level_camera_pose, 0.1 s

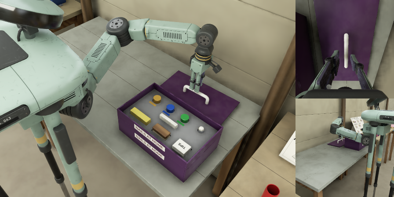R 224 820 890, -1 100 0, 65 1 76, 32. Base. Camera 914, 1 71 70, 100 -1 0
R556705472499600500565501576032 B500500500

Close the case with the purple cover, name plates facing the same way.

R557706473500600500565500576032
